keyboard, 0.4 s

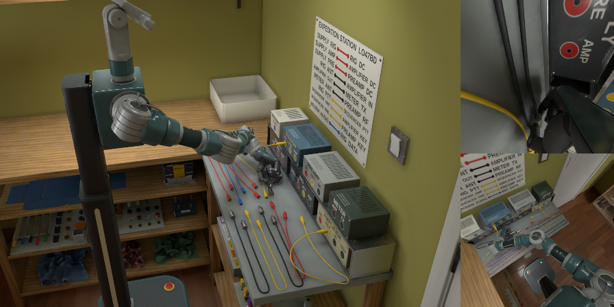R 146 1022 1493, 0 62 -79, 99 11 9, 5, tips 18 31 107, 18 60 108, 7 44 71, -10 40 63, -21 39 57. Base. Camera 1031, -1 51 86, 100 1 0

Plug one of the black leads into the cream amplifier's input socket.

> a1 r18 s1 x5 thumb -2 -11 7 index -2 8 8 middle 0 0 -4 ring 0 0 -4 little 0 0 -3
